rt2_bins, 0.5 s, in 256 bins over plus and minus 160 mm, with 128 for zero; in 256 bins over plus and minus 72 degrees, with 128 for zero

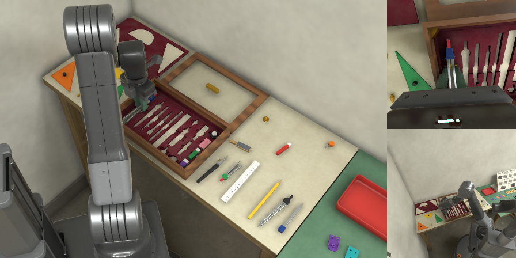R 191 453 25, 2 1 -100, 57 -82 1, 17. Base. Camera 109 -518 1148, 16 59 -79, 97 -25 0

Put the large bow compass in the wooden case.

0 127 129 126 126 129 128 192 128 128 128
